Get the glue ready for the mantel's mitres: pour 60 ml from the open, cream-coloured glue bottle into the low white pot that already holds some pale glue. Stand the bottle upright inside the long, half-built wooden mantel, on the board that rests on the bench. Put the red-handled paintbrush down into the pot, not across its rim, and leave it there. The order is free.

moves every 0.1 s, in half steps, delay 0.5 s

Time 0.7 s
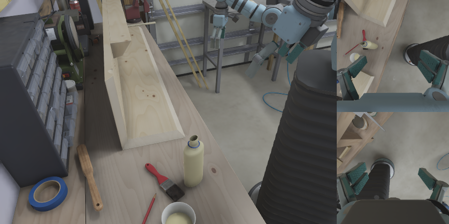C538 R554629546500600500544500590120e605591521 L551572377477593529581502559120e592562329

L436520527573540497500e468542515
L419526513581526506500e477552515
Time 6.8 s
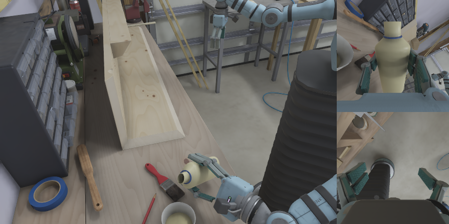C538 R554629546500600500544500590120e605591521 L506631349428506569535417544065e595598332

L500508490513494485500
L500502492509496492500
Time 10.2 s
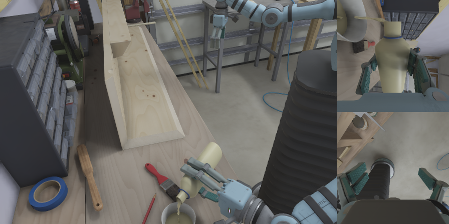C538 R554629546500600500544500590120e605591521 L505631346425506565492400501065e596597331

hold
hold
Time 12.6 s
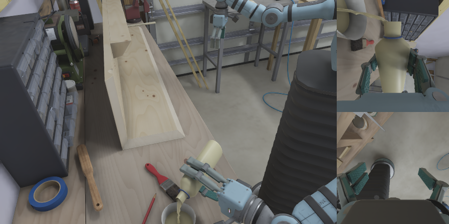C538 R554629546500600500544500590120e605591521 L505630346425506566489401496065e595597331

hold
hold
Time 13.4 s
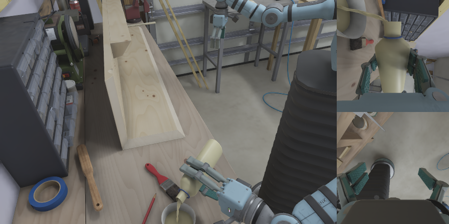C538 R554629546500600500544500590120e605591521 L505629346425506566487401494065e595596331

hold
hold
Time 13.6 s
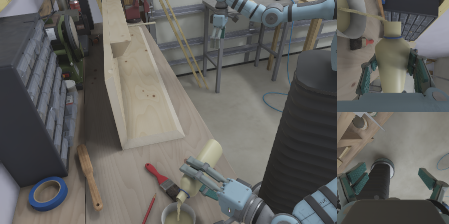C538 R554629546500600500544500590120e605591521 L505629346425506566487401494065e595596331

hold
hold
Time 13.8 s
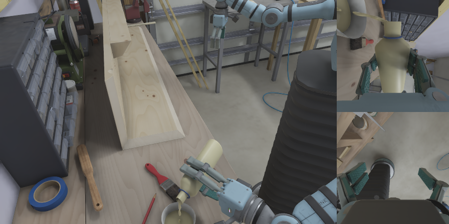C538 R554629546500600500544500590120e605591521 L505629346425505566487401493065e595596331

hold
hold
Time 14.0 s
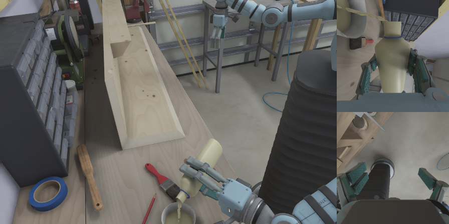C538 R554629546500600500544500590120e605591521 L505629346425506566486401493065e595596331

hold
hold
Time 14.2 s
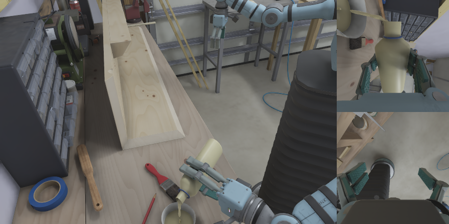C538 R554629546500600500544500590120e605591521 L505629346425506566486401493065e595596331

hold
L502504502493500506500
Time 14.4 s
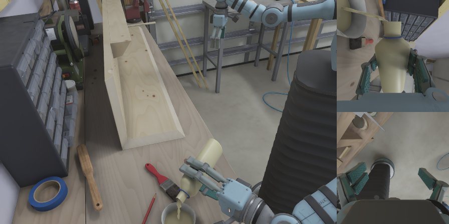C538 R554629546500600500544500590120e605591521 L505629346425506566486401493065e595596331

L502512502484500511500
L502516502479500515500
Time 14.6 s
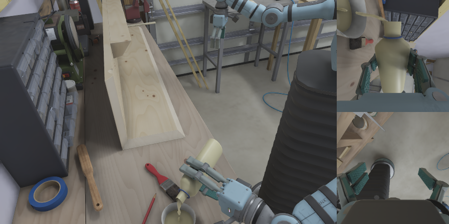C538 R554629546500600500544500590120e605591521 L505629346425506566486401493065e595596331

L500516500477500517500
L500512500475500517500
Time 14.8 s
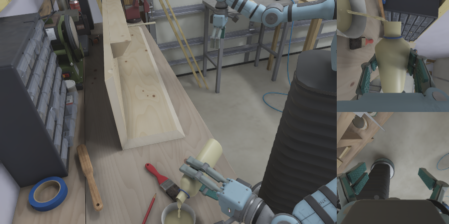C538 R554629546500600500544500590120e605591521 L505629346425506566486401493065e595596331

L500504498475500517500
L500500498473500518500
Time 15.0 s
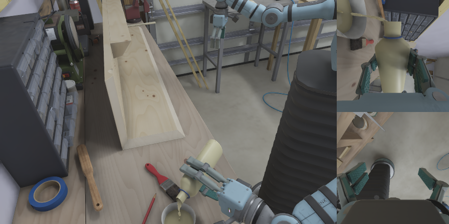C538 R554629546500600500544500590120e605591521 L505630346425506566489401496065e595596331

L499496496473500518500
L499496496475500517500
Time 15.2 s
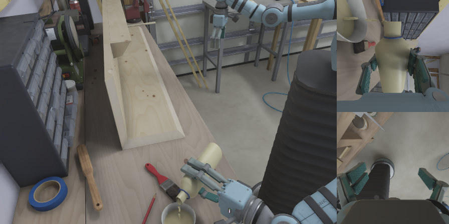C538 R554629546500600500544500590120e605591521 L505632346424507565494400504065e596598331

L497494496477500517500
L497496496482500514500
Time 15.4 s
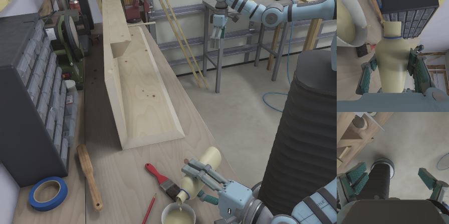C538 R554629546500600500544500590120e605591521 L505633346424508564501401513065e596599332

L497496496488500511500
hold
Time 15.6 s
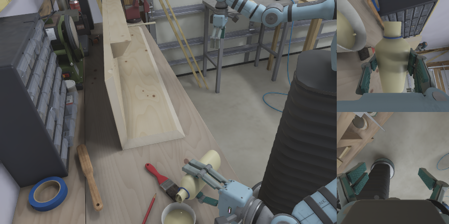C538 R554629546500600500544500590120e605591521 L505633346424509564506402520065e596598331

L500498500498500502500
hold
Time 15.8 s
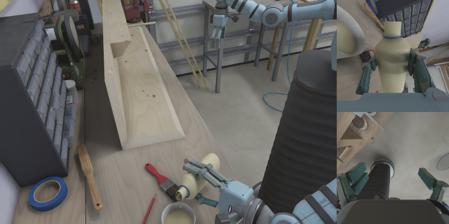C538 R554629546500600500544500590120e605591521 L504633345423510563514406532065e596596331

hold
L502498500
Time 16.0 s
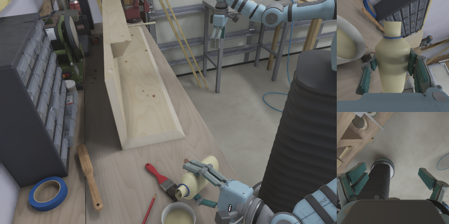C538 R554629546500600500544500590120e605591521 L504632345422510562518409537065e596596331

hold
hold
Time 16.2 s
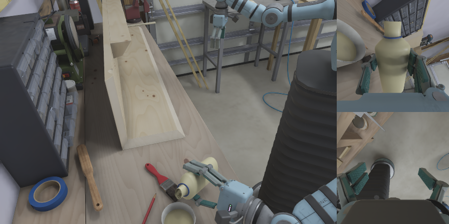C538 R554629546500600500544500590120e605591521 L504632345422510562520410539065e596596331

L497496513498502502500
L491492526495506505500
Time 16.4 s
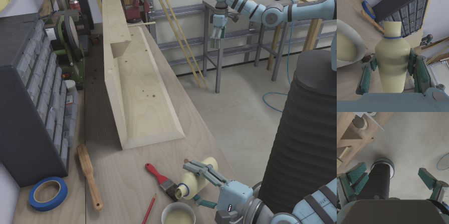C538 R554629546500600500544500590120e605591521 L504632345422510562520410539065e596596331

L485490548490510510500
L479486568487512515500
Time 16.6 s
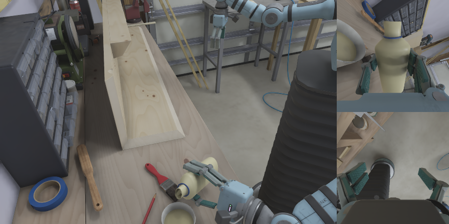C538 R554629546500600500544500590120e605591521 L504632345422510562520410539065e596596331

L473484585486514519500
L469480596484516524500
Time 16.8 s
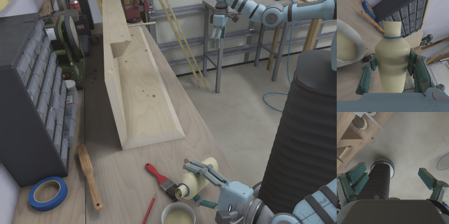C538 R554629546500600500544500590120e605591521 L504632344422510562520410539065e596596331

L469480605481518526500
L470480604481516524500
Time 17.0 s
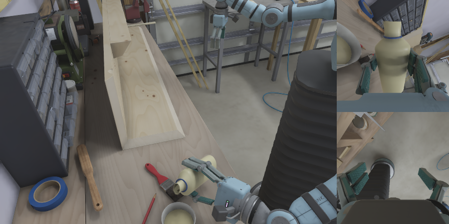C538 R554629546500600500544500590120e605591521 L503631348424509564524412541065e595596331

L473482606481512524500
L473482608481510526500
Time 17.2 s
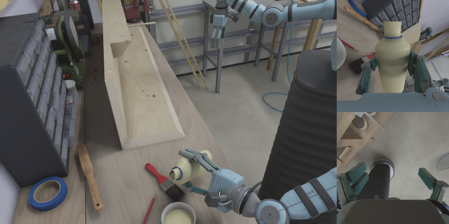C538 R554629546500600500544500590120e605591521 L500630356426508567531416544065e594598332

L475484607481510528500
L477486605481510526500
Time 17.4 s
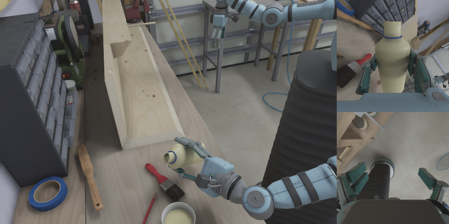C538 R554629546500600500544500590120e605591521 L496628366429505570541422547065e593601335

L477488607481510526500
L475490607479508527500
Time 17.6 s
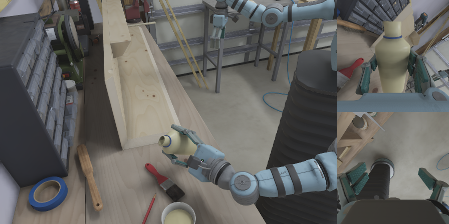C538 R554629546500600500544500590120e605591521 L493627377433504574550429550065e590606338

L477494607479508527500
L478494609479508525500
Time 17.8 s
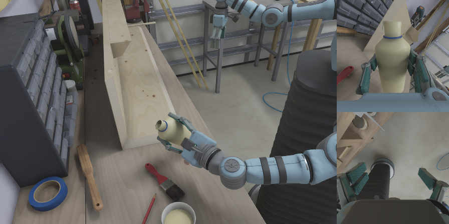C538 R554629546500600500544500590120e605591521 L490625388435503576559439553065e588610343

L477496607478506523500
L477496605478506523500
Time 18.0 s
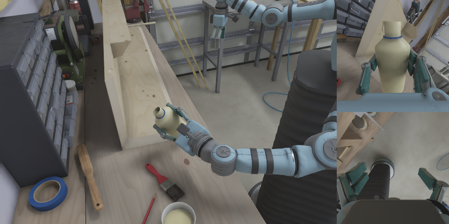C538 R554629546500600500544500590120e605591521 L488624399437502578566449555065e584615349

L479500604476506523500
L480502600475506519500
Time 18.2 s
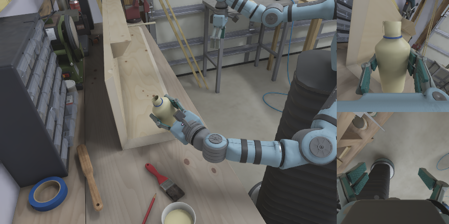C538 R554629546500600500544500590120e605591521 L485623410439502579572460556065e581618356

L484508581480504514500
L488514562486502511500
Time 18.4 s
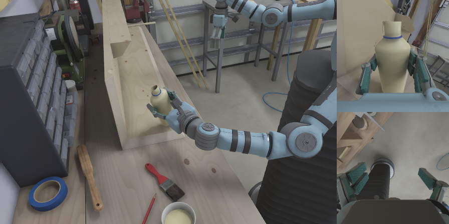C538 R554629546500600500544500590120e605591521 L482623421441502581577471557065e577621365

L493518536491502506500
L497520517495500503500
